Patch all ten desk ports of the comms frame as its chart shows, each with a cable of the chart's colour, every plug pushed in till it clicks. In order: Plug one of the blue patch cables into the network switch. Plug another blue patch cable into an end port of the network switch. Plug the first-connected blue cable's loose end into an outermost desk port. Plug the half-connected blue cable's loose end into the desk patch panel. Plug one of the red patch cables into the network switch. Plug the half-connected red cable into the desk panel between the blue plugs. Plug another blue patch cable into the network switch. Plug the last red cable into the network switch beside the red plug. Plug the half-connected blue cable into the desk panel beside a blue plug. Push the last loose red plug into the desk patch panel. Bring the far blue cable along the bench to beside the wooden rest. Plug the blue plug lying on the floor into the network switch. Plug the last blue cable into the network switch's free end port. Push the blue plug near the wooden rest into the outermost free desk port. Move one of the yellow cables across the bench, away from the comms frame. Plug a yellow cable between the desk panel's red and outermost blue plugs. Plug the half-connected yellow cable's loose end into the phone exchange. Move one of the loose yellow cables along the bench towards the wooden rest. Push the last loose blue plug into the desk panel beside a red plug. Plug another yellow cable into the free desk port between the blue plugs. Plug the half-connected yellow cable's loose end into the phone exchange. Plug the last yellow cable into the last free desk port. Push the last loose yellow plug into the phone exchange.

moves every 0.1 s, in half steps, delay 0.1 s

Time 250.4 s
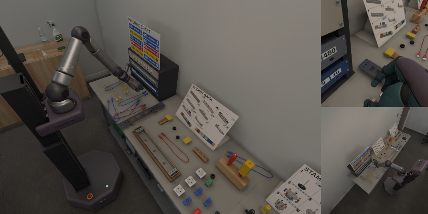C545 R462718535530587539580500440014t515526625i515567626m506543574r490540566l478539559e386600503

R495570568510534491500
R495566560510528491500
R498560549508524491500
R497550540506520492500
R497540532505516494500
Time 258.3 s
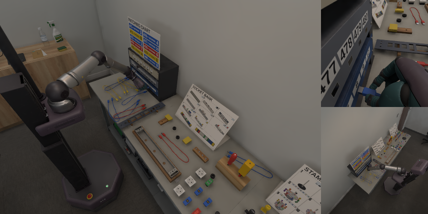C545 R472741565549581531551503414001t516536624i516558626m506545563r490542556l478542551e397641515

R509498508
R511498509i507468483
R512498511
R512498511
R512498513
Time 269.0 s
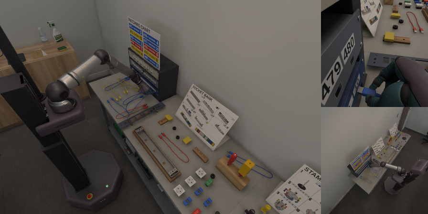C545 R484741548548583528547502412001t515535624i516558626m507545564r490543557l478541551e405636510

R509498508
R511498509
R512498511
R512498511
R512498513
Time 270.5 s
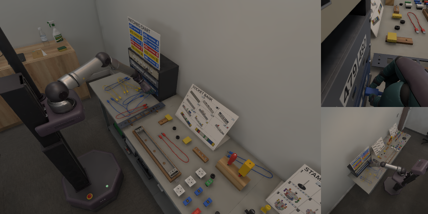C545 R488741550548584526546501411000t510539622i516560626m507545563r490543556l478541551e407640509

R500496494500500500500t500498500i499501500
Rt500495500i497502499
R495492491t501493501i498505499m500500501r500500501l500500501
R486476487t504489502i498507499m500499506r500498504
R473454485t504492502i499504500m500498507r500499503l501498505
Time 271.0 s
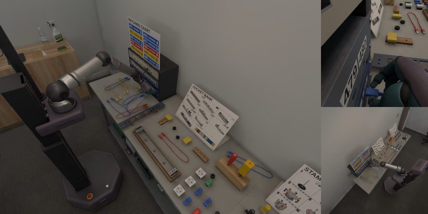C545 R488740550548584526546501411007t510533623i516566626m507545563r490543557l478541552e407639509

R461432480499500498500m499499507r500498506l500499503e469422501
R455418480501502498500t502499500i500499500m499500505l501498504e462412499
R455410482501502496500m500501504r500500504l501498503e455412496
R457412488502504493500m500500502r500500502l501499503e460422491
R462418490502504493500m500500502r500500502e462432490
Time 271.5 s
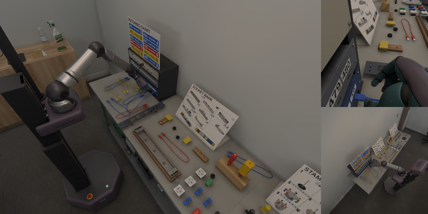C545 R479725546550582527546501411014t515527624i515568626m506543573r490541564l479538557e401623509

R467428493502504493500r500500502
R473438493l500500501
R476448495501502496500
R479458494
R484468496501502498500
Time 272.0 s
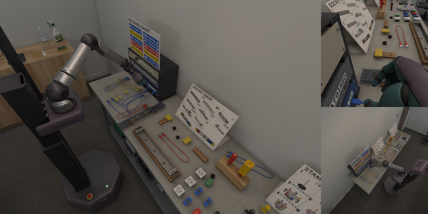C545 R473711545554580527544500410014t515527624i515568626m506543574r490540566l479539559e394610506

R491482496
hold
hold
hold
B500506500
B500519500
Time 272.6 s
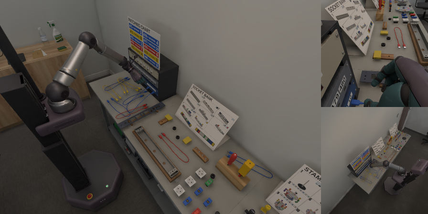C545 R471708545555579527544500410014t515527624i515568626m506543574r490541566l479539559e392607505

R498498499 B500534500
B500543500
B500541501
B500529501
hold
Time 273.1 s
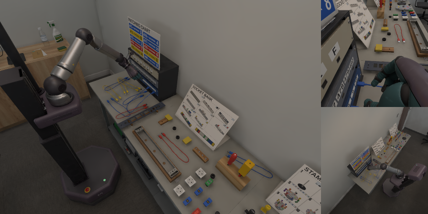C545 R461708561555579527544500410014t515527624i515568626m506543574r490541566l479539559e383607518

hold
hold
hold
hold
hold
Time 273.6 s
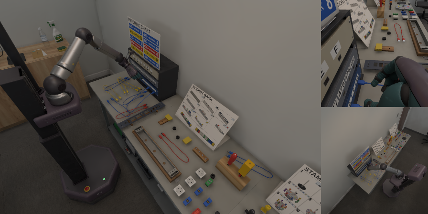C545 R461708560554579527544500410014t515527624i515568626m506543574r490541566l479539559e381606520

hold
hold
R498520501t500504501i500494500
R498544507
R498576515t500505500i500493500
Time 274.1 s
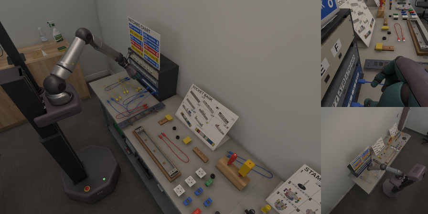C545 R461710561554579527544500410011t515529625i515565626m506543574r490541566l479539559e381607521

R500592521t500506500i500493500
R499600519t500506500i501493500
R498600515t500505500e507590531
R498592509t500504499i501495499
R497584505i500499500
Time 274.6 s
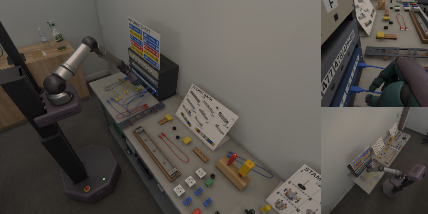C545 R461730565555580527544500410000t515537625i516555626m506543574r490541566l479539559e384623527

R498570501t500501500i500501500
R499560498
R499548498
R499536498
R499522498
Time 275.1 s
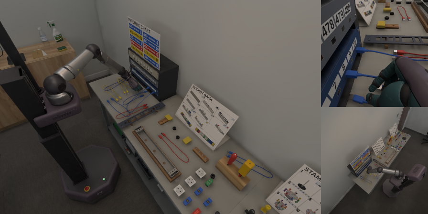C545 R460744566555579527544500410000t515538625i516556626m506543574r490541566l479539559e385637530

hold
R499500498
hold
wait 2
R502502499t500494500i499505500
R504506501t500488500i499512500
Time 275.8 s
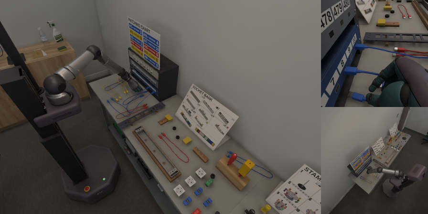C545 R460746566554579527544500410000t515538625i516556626m506543574r490541566l479539559e386639530

R506510500
R509512502
R516520504
R521528508
R526534509
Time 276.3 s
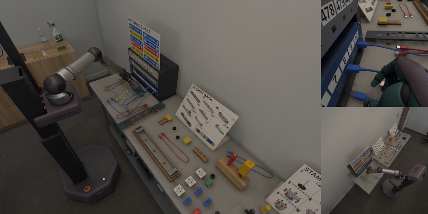C545 R463749567555579527544500410014t515526625i516567626m506543574r490541566l479539559e387643530

R524534510
R521528506
R514520504i499500499
hold
R504504499
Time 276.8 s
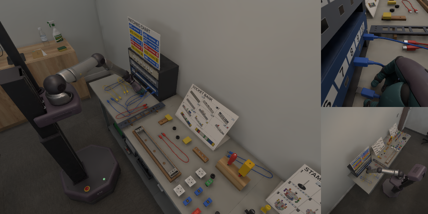C545 R467756569555580526544500410014t515526625i515567625m506543574r490541566l479539559e390653529

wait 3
Rt499505500i500497501
hold
Rt499505500i500496500
Rt500505500i501493500
Rt500505500
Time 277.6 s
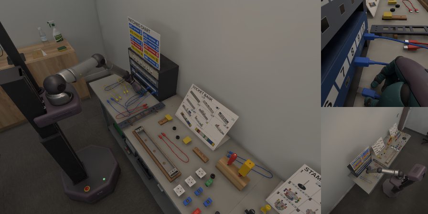C545 R467756569555579527544500410008t515531625i515565626m506543574r490541566l479539559e390654529

Rt500505500i501494500
Rt499502499i500498499
Rt499508498i501491498m500500499r500500499l500501500
Rt500514496i502486496m500500497r500500497l500501498
Rt501517494i503482494l501500497
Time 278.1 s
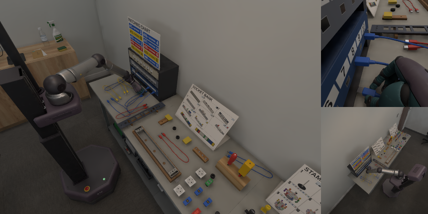C545 R467756570555579527544500410002t516534625i516559626m506543574r490541566l479539559e390654529

Rt501517494m500500497r500500497l501501497
Rm500500497r500500497l501501498
Rm500500497r500500497l500500498
Rm500500497r500500497l500500498
hold
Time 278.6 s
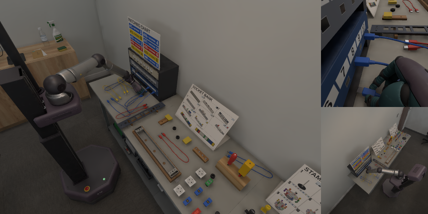C545 R467756570555579527544500410001t516535625i516558626m506543568r490540560l479540554e390654529

Rm500500497r500501497l500501498
R492492494
R482478489m500500497l500501498e482468511
R468454482t500515495i502485494m500500497r499501498
R455426476t500510497i502490496m500501498
R456404469t500508498i502491497r499501499
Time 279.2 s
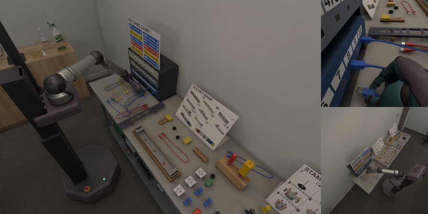C545 R464752568554579527544500410001t516535625i516558626m507544564r490542557l478541552e388649530

R467386466500498500500t500509497m500501500r500501500
R493384456t500511497i501488497
R525390445498496501500t501513496i502487496
R550408429499496502500t501514496i502485495e513412461
R564424421499494502500t501509497i502490496m500500499
